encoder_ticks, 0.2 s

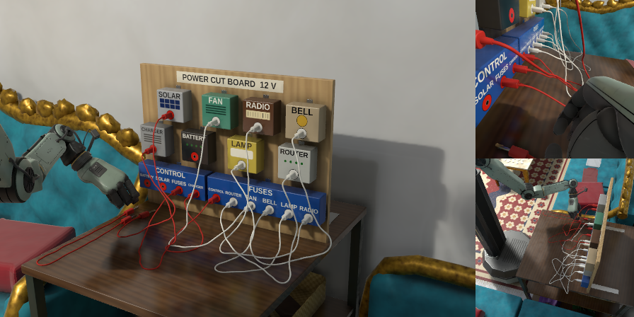R joints -29 29 66 -47 -100 132, 679 134 67, 46 -11 -88, -17 -98 3, 5, tips 22 39 129, 24 74 131, 8 52 89, -13 48 80. Torso joints 645. Base. Camera -471 -949 694, 81 50 -31, 52 -85 -1
1713,2378,2803,1516,913,3550,5,22,39,129,24,74,131,8,52,89,-13,48,80,645,0,0,2048

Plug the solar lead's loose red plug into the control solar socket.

1756,2411,2766,1609,928,3494,5,22,39,128,24,73,130,8,52,89,-13,48,80,645,0,0,2048
